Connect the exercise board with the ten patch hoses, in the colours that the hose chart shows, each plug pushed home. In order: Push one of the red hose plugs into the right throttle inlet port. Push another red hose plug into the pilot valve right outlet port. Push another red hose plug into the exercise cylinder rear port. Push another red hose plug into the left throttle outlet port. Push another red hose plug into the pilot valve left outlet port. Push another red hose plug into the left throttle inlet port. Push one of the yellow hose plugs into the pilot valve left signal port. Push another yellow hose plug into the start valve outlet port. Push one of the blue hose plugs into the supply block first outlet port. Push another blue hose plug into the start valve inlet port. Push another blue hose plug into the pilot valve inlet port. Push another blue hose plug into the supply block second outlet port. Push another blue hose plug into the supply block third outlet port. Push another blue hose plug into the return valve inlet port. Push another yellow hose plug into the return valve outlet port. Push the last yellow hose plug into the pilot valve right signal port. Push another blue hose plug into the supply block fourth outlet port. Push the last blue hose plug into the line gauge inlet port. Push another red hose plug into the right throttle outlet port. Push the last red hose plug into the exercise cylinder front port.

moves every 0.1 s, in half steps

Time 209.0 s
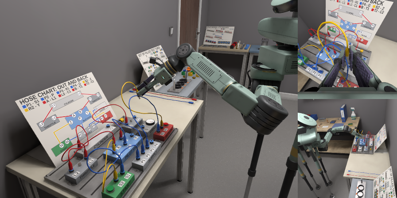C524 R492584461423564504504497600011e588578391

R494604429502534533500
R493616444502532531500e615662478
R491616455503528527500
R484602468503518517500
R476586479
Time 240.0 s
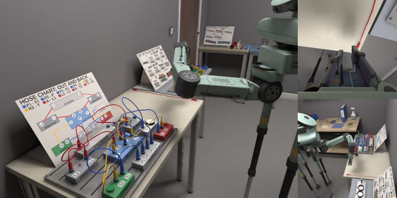C524 R561615554527596507525485596024e540577459

R560552577495542464500e488558610
R552562567494534470500e496560601
R539568551494524478500e501550576
R523560529496514487500e504540544
R510550512e502532519
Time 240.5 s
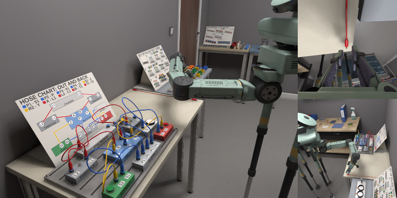C524 R571630567547588494544483588024e539590481

R501530504e500514500
R500514500e499502494
Re500502500
hold
hold
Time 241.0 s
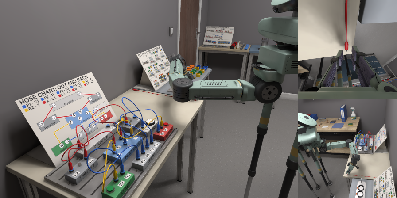C524 R571633568546588494544483588024e539592482

hold
R498512502
R500522502500498500500
R500526502
R500522500
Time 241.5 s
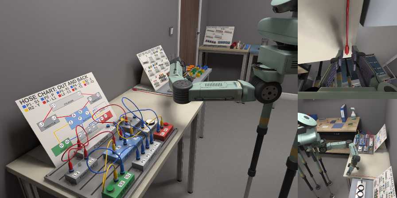C524 R571637568547588495543483589024e539594482

R500516500
R500512500
R500508500
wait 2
R500504500500500500476
hold
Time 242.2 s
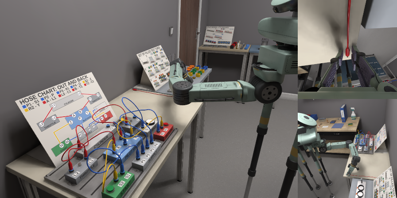C524 R571639568547588495543483589024e540596481

hold
hold
hold
hold
hold
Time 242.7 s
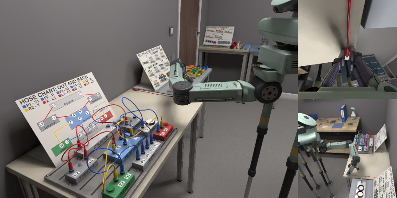C524 R571639568547588495543482588011e540596481

hold
R498492498
R498470498e498478498
R489438492503496507500e496456487
R478406477505490517500e496434467
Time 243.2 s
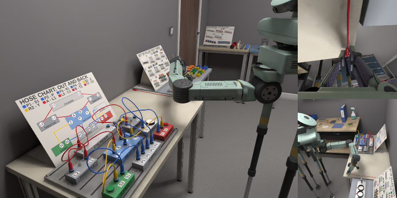C524 R570633567545589496543483589011e539591480

R463392460509486526500e498424440
R451390447511482535500e505412425
R438396435512476543500
R427414424511474549500
R418436418510474551500
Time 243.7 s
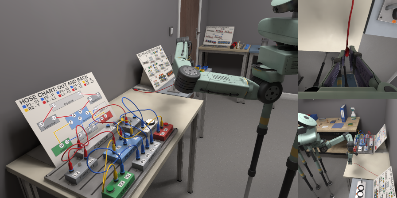C524 R557607553512599511531486594011e541571460

R415456416507472555500e535444397
R411472415505470556500e540450400
R412486417503472556500e542462413
R409496416501472555500e543474419
R409502416497472555500e540478431
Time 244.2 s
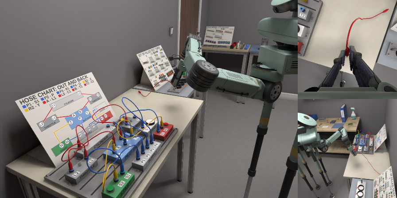C524 R536600533466593513514491599011e551560435

R405506416495472556500e538480440
R405512416493472556500e532486451
R401518413493472554500e528492461
R398526410492474551500e522498470
R397538412491476547500
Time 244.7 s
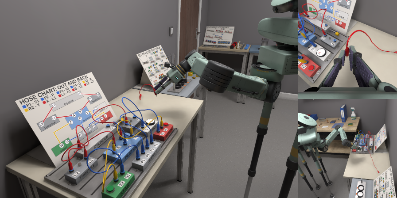C524 R508604509423563493490498599011e559558423

R406556420490478541500
R415566434492484531500
R428562451495492517500
R442550466
R453534478
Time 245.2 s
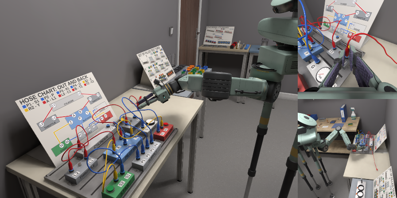C524 R488617493412543481478500598011e558565420

R469518492500500500500
R486508497
hold
hold
hold
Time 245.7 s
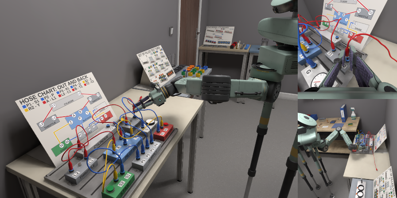C524 R484620492412543481478500598011e558567419

R503508505
R505514507
R501518504
R496516499500500498500
R496518497501500496500
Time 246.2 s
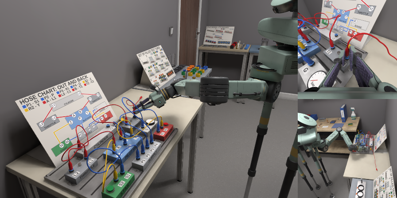C524 R484623492412544481478500598011e557568420

R498522498
R499526496499500494500
R499526496
R501526496
R501526496499498496500
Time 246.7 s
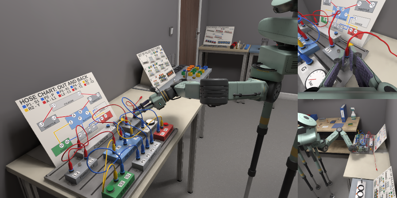C524 R484625492412544481478500598011e557570420

R499518496500498492500e500494500
R497516495503500486500
R498510498502500492500
R500502500499498504500
R500502500499498506500
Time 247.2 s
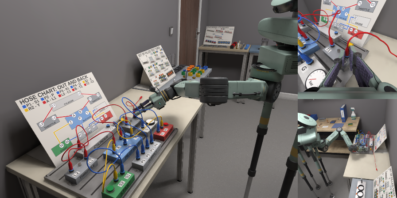C524 R484625492412544480478500598011e557569420

R500500500
hold
hold
R500500500500500500513
hold
hold
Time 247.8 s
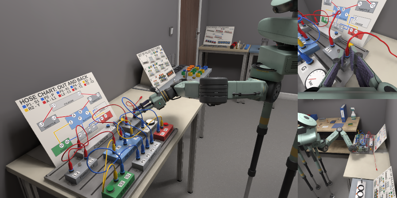C524 R484625492412544480478500597018e557569421

hold
hold
hold
R508494502
R522480504
R537456509
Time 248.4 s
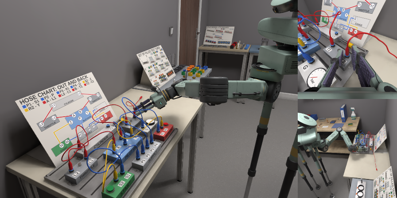C524 R485625492412544480478500598024e557568420

R551428512500498498500
R554406515502494490500
R556392515506486479500
R547396530513478468500e499446535
R540404557518474463500e477456565
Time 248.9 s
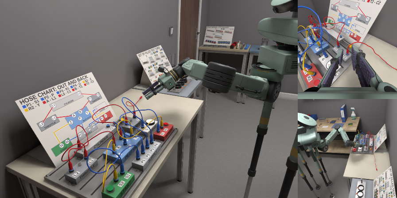C524 R499601497421556476470498595024e560556423

R526428587520472459500e456472597
R507464607525472458500
R489492616529470457500
R480512612531470459500
R477522606532470464500
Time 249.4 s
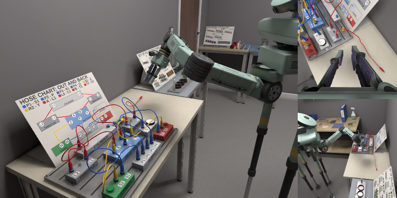C524 R500592523454586476445494583024e547557451

R474528599533470468500e472534590
R472534598537470469500e483524576
R471538596540470471500e487524567
R471540594544470474500e487534555
R469544594545470476500e487548546
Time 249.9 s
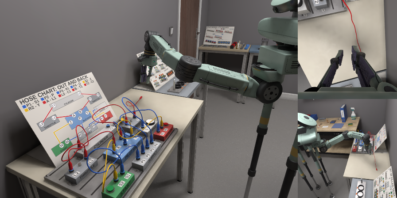C524 R494601548485599498422490562024e542564471

R469552596547470479500e489558535
R471560594546472483500e489570526
R472572590545472487500e489584516
R475584585545472489500e489590506
R478588569538478493500e493586496
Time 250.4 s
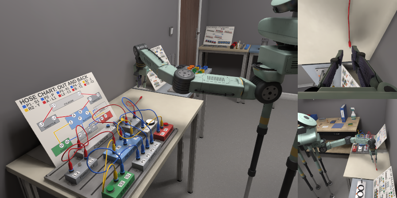C524 R487618572498594535407485535024e539583480

R484578548527484497500e498568491
R490568529516490499500e500552492
R494548511
R498530502
hold
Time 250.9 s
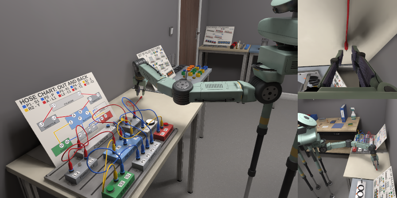C524 R485633579497589546405483526024e539594479

hold
hold
R498512500500498500500
R498524500
R498528498500498500500
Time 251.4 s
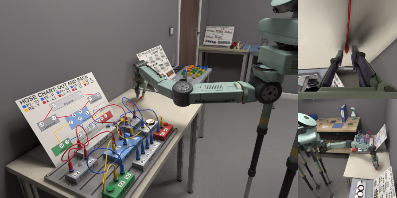C524 R484637579496589546405483525024e539596478

R500522498
R500516500
R500512502
R500508500
R500504500
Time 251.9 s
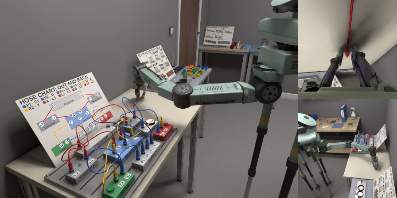C524 R484639579496588546405483524024e539598478

hold
hold
R500504500500500500476
hold
hold
hold
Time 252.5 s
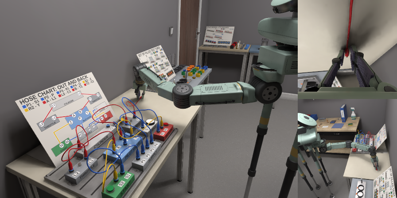C524 R484639579496588547405483524014e539598478

hold
hold
hold
hold
R502492500
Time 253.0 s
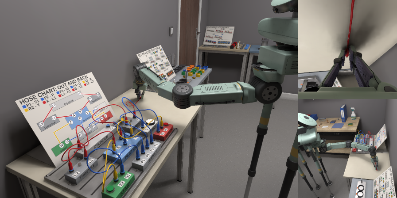C524 R484639579495588547405482524011e539598478

R502472498
R499442484494500501500
R498418457485500503500
R496408430475502505500
R494412407466502506500e502416478
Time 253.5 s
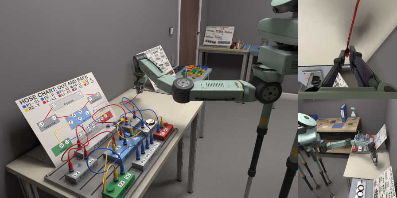C524 R484626573494591540405483525011e539589476

R493420393460502506500e504410480
R491422384454502507500e509416487
R485430383449504508500e513424496
R474438376445504511500e514430503
R462446372442504513500e515438505
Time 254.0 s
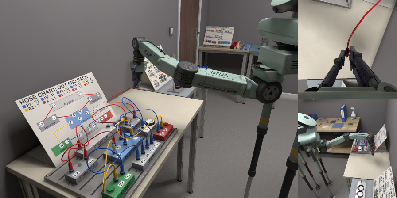C524 R481607545488599504407487534011e541568472

R454458375442502515500e513452509
R447466375442502515500e511464508
R442468372442502517500e510470502
R441468374444502517500e509476494
R442470372445504518500e505482483
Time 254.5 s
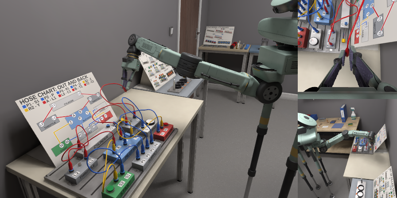C524 R467596509473584453409494541011e544559472

R443472375449504518500e504486472
R443472375452504517500e504490468
R443486376456502516500e503498466
R446512383460502515500e500510461
R457552408467502514500
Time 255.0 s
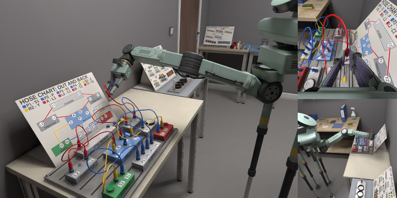C524 R454591481463558427410498544011e544558464

R478594449473504511500
R493612484482502507500
R502604502e487550504
R504580509e493536507
R506556509
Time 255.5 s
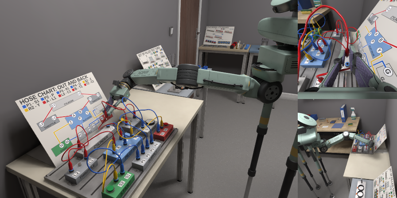C524 R450614472459542419411500545011e541570462

R505534507
R501516504
R500504502
hold
hold
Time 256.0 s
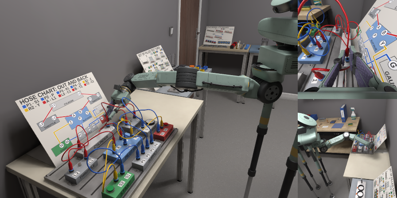C524 R451620473459543419411500545011e541572463

hold
hold
hold
R499506504
R499512506
R498516502
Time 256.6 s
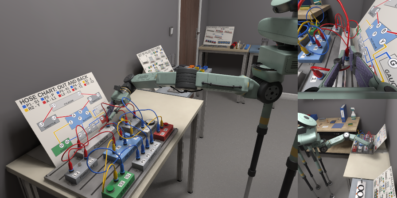C524 R451621474459543419411500546011e540573463

R497514495
R501518494
R503522496502502498500
R503528496503502496500
R503528496503500495500
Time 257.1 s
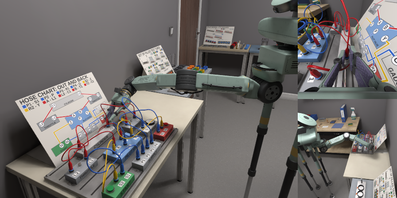C524 R451624473458542420412499547011e540575463

R503528496
R502528498501500496500
R501518496505500495500
R499516496510500492500
R498510498505498495500
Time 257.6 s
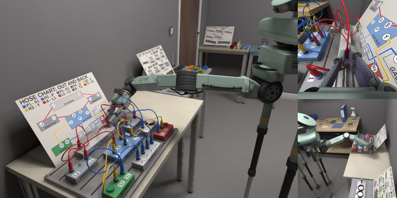C524 R451625473458545421411500547011e540575462

R500502500498498502500
R500502500495500503500
hold
hold
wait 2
R500500500500500500537
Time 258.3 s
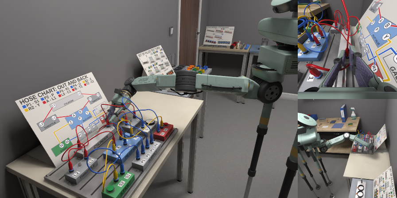C524 R451625473458543420411500546011e540575463

hold
hold
hold
hold
hold
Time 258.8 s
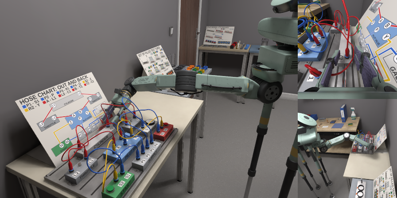C524 R451625473458543420411500546042e540575463

hold
hold
R503494507
R511482518
R522464541e502472521
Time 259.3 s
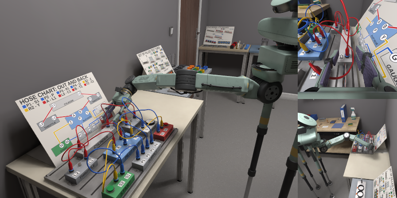C524 R452623476458543420411500546048e540575463

R532448564
R541434582
R546426589
R547420591
R547414591
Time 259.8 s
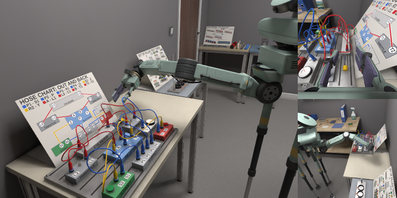C524 R463604498458543420412500547048e542565473

R544414586e520452565
R543412582e528438573
R538420573e535438572
R533430562e534448564
R525446548e527464550
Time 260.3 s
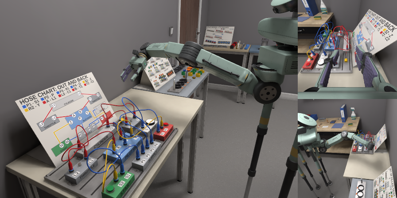C524 R473584516458543420411500546048e549552490

R518462532e519474536
R511478518e512486523
R503492507
hold
hold
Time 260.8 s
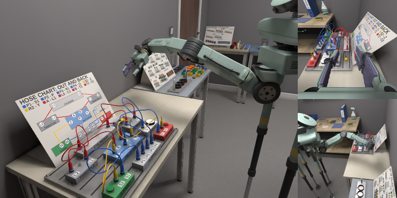C524 R475580520458543420411500546048e552548495

hold
hold
hold
hold
hold
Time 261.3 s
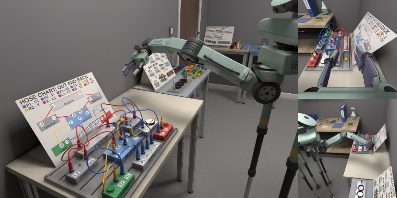C524 R475580520458543420411500546048e552548495

done
